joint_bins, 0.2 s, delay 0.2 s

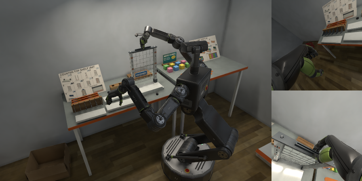R joints 127 15 -99 50 78 -97 62, 617 -186 1193, 6 -6 -100, 82 -57 9, 7, tips 14 34 125, 23 56 126, 6 58 125, -10 43 56, -22 41 51. L joints 116 97 -79 111 80 -88 26, 379 504 1049, 9 2 -100, -96 -27 -9, 56, tips 15 -11 124, 21 -82 125, 4 -83 125, -13 -82 122, -27 -85 109. Torso joints 310. Base. Camera -404 1220 1798, 54 -65 -53, -80 -60 -7

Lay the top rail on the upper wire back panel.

128 128 128 128 128 128 128 38 127 123 128 128 132 128 128 132 128 128 128 128 128 128 128 128 128 128 128 128 128 128 151 128 128 128 128 128 128 128 128 128 128 128 128 128 128 128 128 128 128 128
